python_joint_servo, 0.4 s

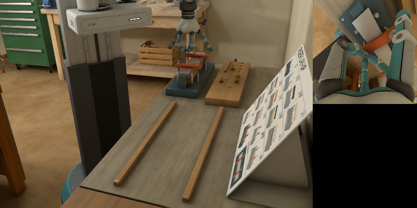R joints -70 28 129 0 23 116, 192 374 86, 0 0 -100, 70 -72 0, 17, tips 0 -17 133, 99 -32 140, 10 13 133, -10 13 133, -98 -32 141. Torso joints 815. Camera 1382 -328 491, -82 37 -44, 43 90 -5
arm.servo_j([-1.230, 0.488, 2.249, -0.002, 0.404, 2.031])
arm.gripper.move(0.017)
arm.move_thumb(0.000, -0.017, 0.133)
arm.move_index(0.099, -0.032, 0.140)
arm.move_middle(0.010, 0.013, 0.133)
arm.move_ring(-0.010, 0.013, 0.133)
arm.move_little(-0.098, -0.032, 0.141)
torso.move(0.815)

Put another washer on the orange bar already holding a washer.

arm.servo_j([-1.231, 0.504, 2.245, -0.002, 0.392, 2.032])
arm.gripper.move(0.002)
arm.move_thumb(0.000, -0.014, 0.130)
arm.move_index(0.099, -0.032, 0.141)
arm.move_middle(0.008, 0.010, 0.131)
arm.move_ring(-0.007, 0.010, 0.131)
arm.move_little(-0.102, -0.033, 0.138)
